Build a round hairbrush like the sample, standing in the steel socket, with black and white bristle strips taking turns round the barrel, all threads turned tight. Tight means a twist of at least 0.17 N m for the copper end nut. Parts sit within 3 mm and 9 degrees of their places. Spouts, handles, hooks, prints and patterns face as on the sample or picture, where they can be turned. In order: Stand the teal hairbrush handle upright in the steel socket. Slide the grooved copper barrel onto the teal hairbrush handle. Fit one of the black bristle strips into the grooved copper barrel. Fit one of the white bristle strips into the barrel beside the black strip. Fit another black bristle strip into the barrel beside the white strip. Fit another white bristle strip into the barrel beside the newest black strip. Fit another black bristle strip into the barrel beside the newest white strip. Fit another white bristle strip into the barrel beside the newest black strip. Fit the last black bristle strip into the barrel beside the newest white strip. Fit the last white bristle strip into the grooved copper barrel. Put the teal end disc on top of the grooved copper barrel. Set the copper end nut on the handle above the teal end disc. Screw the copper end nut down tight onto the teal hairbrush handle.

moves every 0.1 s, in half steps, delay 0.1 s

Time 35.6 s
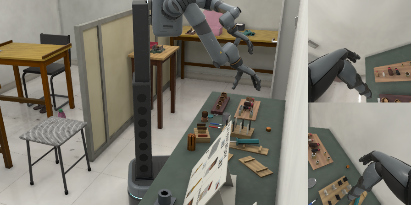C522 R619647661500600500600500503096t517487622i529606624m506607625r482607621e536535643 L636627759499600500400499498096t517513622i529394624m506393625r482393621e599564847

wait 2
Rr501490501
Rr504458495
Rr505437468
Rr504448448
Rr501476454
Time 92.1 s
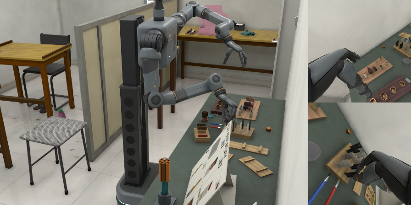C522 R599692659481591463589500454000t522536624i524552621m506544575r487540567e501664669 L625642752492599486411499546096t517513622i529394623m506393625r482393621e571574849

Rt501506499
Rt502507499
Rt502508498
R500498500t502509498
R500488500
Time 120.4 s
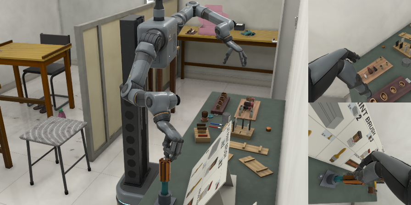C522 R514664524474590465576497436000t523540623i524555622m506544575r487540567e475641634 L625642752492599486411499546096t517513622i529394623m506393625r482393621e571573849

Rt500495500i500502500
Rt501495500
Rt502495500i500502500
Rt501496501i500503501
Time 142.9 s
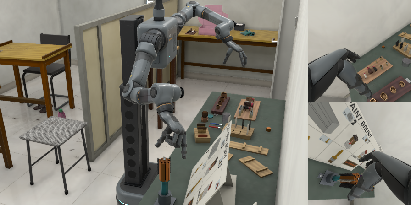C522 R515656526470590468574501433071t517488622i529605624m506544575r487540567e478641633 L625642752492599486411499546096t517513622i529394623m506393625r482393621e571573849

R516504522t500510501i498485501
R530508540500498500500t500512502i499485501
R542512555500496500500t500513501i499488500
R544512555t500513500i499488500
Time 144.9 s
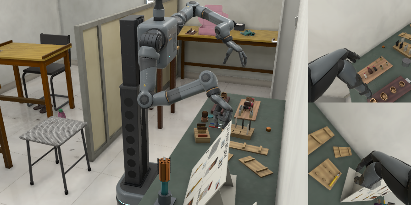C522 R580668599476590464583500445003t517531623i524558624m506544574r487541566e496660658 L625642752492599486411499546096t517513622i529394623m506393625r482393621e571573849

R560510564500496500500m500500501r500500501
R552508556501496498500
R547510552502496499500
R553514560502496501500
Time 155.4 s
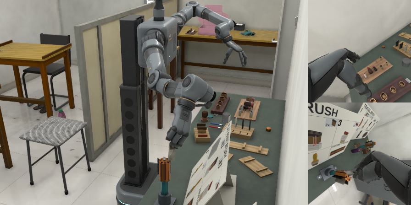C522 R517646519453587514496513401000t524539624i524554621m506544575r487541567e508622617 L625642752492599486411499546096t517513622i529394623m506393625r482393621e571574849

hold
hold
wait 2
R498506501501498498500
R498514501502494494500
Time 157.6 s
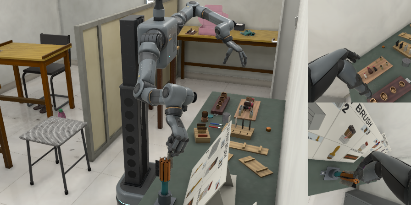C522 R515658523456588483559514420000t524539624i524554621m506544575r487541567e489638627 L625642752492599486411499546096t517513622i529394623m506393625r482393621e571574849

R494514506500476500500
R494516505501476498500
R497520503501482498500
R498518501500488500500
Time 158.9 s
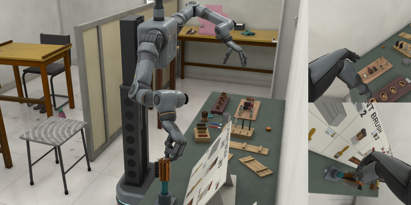C522 R514664524461589475574514435000t523537624i524557621m506544575r487541567e485640630 L625642752492599486411499546096t517513622i529394623m506393625r482393621e571574849

Ri500501501
Ri500498500
Ri500498500
Rt500499500i500498500
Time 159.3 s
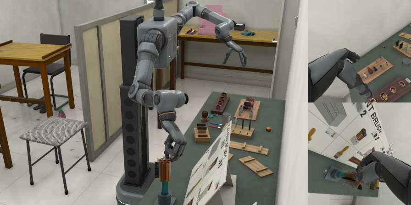C522 R514664524461589475574514435000t523536624i524557622m506544575r487541567e485640630 L625642752492599486411499546096t517513622i529394623m506393625r482393621e571573849

Ri500498500
hold
Ri500499500
R500498500
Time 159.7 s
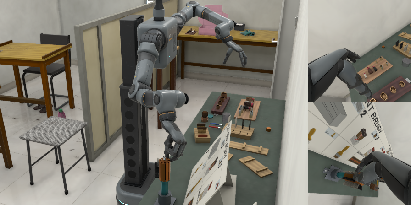C522 R514664524461589475574514435000t523535624i524556622m506544575r487541567e485640630 L625642752492599486411499546096t517513622i529394623m506393625r482393621e571574849

R499492502
R501486502
R505476506
R506468508
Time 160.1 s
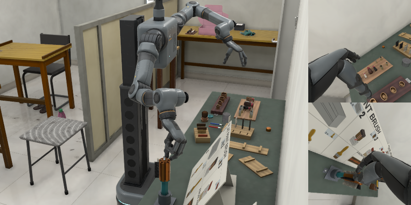C522 R514662524461589475574514435000t523535624i524556622m506544575r487541567e485640630 L625642752492599486411499546096t517513622i529394623m506393625r482393621e571574849

R505472506
R503480503
R501490502
hold
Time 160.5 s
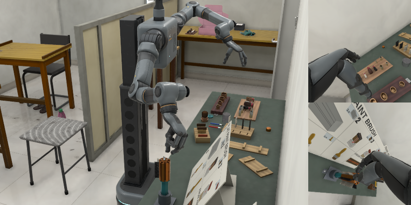C522 R515656525461589475574514435000t523535624i524556622m506544575r487541567e485639629 L625642752492599486411499546096t517513622i529394623m506393625r482393621e571574849

hold
Rt494495500i500507503
Rt494489500i501513503
Rt495485500i501517502
Rt498483499i501516500
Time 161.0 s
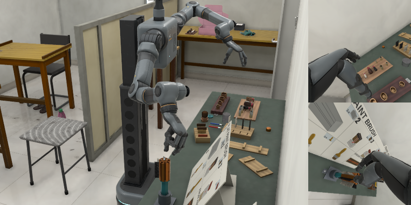C522 R515656525461589475574514435013t517526624i525567625m506544575r487541567e485639629 L625642752492599486411499546096t517513622i529394623m506393625r482393621e571574849

Rt500481500i502518500
Rt500482499i502518500
Rt500483500i502519500
Rt500484500i502518500
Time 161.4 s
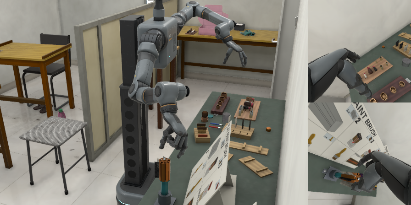C522 R515656525461589475574514435046t517504624i527590625m506544575r487541567e485639629 L625642752492599486411499546096t517513622i529394623m506393625r482393621e571574849

Rt500485499i501515499
Rt501489498
Rt500494498
hold
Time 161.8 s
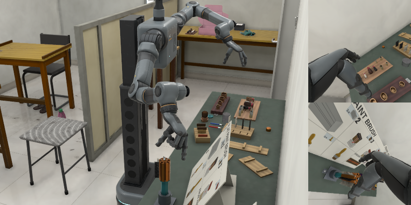C522 R515656525461589475574514435068t517489623i529604624m506544575r487541567e485639629 L625642752492599486411499546096t517513622i529394623m506393625r482393621e571574849

R502500501t500502501i500494501
R508500509t500508501i499488501
R514502521t500513502i499486501
R528504540502500501500t500512501i499488500
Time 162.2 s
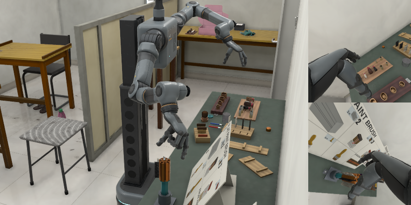C522 R517656528461589475574514435058t517494623i528593625m506544575r487541567e485640630 L625642752492599486411499546096t517513622i529394623m506393625r482393621e571574849

R538504553i499489500
R540504554i499489500
R537508551502498501500t500504498i499489500
R543510557502498499500t500508499i499488500
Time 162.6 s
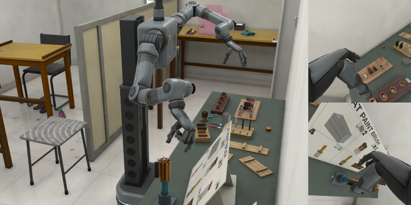C522 R526658539461589475575514435042t517503624i526579625m506544575r487541567e485645635 L625642752492599486411499546096t517513622i529394623m506393625r482393621e571574849

R552512568501498498500t500510500i499488500
R558514576t500511500i499487500
R562516579500498500500t500510500i500494500
R563516582501496498500t500509500i500494500
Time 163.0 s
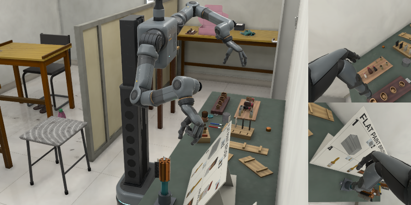C522 R538661555462589474576514436022t517516624i525565625m506544575r487541567e486652643 L625642752492599486411499546096t517513622i529394623m506393625r482393621e571574849

R563516582499496498500t500510500
R562516579t500511500
R562516579500496500500t500501500i500497499
R562516579t500503499i500494498m500500498r500500499
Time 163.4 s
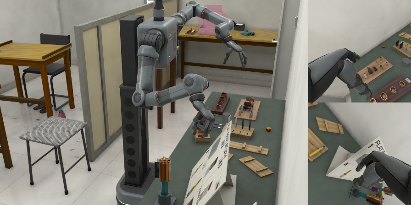C522 R552664573464589472578512438010t517526624i525562625m506544575r487541567e489657650 L625642752492599486411499546096t517513622i529394623m506393625r482393621e571574849

R561516581501496498500t500504500i500501500m500500499r500499500
R561514581499496498500t500503500i500499500
R561512581498496499500t500506499i500497499m500500499r500500498e517510520
R561510581500496500500t499502500i500502500m500500501r500501500
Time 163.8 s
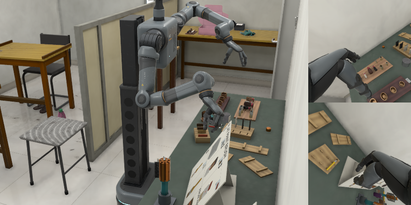C522 R566667591466589470580510440006t517529623i525559624m506544574r487540566e493660656 L625642752492599486411499546096t517513622i529394623m506393625r482393621e571574849

R562510579501496498500
R561512581501496498500r500500501
R561510581502496501500
R561510581502496501500
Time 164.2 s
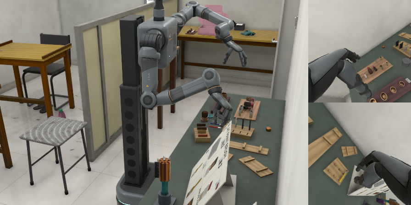C522 R579670609467589469581510443007t516530624i525562625m506544575r487540567e499662661 L625642752492599486411499546096t517513622i529394623m506393625r482393621e571574849

R561510581501494498500
R559510581501494498500
R560508583501496498500
R561510581501496498500e539496503
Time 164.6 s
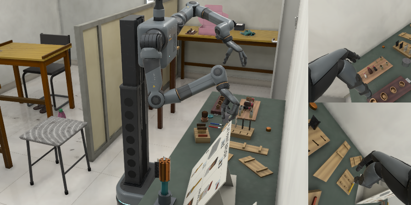C522 R591671625469590468583509446007t516530624i525562625m506544575r487540567e505662665 L625642752492599486411499546096t517513622i529394623m506393625r482393621e571574849

R561512581501494498500e536492490
R560514579501494498500e540494500
R560516579501494496500e542490498
R562522577501494496500e540488498
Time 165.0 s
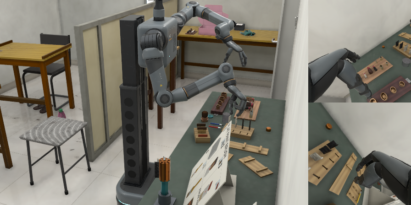C522 R605674643471590467586508449007t516530624i525562625m506544575r487540567e514661665 L625642752492599486411499546096t517513622i529394623m506393625r482393621e571574849

R561528575500494494500e542486494
R555534567499494491500e534490498
R547536552497494491500e525494508
R533530535498496493500e519494499
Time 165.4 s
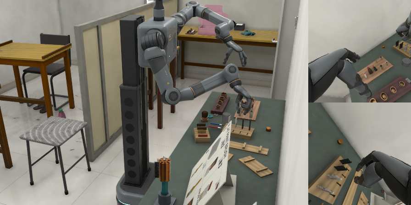C522 R619682660478590463588502453007t516530624i525562625m506544575r487540567e525658665 L625642752492599486411499546096t517513622i529394623m506393625r482393621e571574849

R521522521499498496500e513492485
R508510507e504494487
R502502501501498498500
hold
